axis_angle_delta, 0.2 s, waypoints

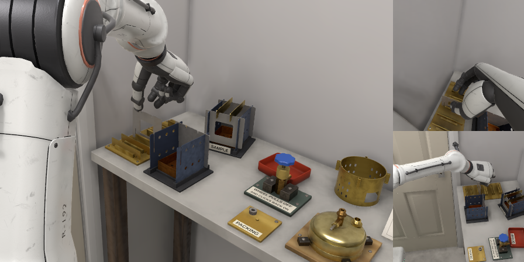R 613 446 118, -1 40 -91, 100 3 0, 32, tips 21 40 176, 33 93 178, 9 93 178, -14 57 94, -31 55 84. Base. Camera -27 -287 523, 67 59 -45, 68 -73 5

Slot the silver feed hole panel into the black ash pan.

position: 0.0 0.0 -1.7; rotation: 0.63 -0.70 0.34 0.1; gripper: 2.2; thumb: 0.0 0.5 0.0; index: 0.0 -0.6 0.0; middle: 0.0 -0.7 0.0; ring: 0.0 0.0 0.0; little: 0.0 0.0 0.0
base: 0.1 0.0 0.0
